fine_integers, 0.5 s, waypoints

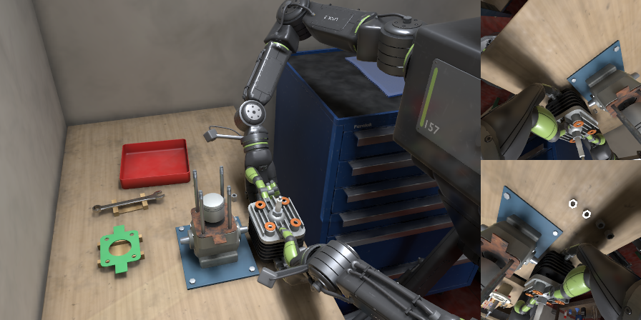R 345 -214 68, 13 98 -14, -3 -14 -99, 75, tips 16 15 127, 24 106 124, 6 103 126, -10 40 65, -21 39 59. L 358 -103 74, -13 -99 -9, -2 -9 100, 60, tips 14 -26 123, 24 -101 125, 7 -102 126, -10 -43 56, -22 -42 51. Base. Camera 667 438 706, -31 -76 -57, -93 38 0
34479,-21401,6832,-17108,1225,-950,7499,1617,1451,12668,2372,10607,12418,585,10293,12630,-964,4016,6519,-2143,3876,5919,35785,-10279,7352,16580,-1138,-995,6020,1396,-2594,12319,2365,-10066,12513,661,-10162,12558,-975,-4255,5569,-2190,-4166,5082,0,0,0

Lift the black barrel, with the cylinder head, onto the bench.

34490,-22890,7127,-17958,1080,-887,9600,1599,-4194,10580,2366,10637,12413,669,11038,12429,-966,3987,6621,-2125,3880,5931,35669,-10615,7204,16688,-1232,-1049,4568,1710,-5114,11542,2266,-8315,12729,591,-8541,12540,-983,-4271,5556,-2153,-4137,5122,3,13,0
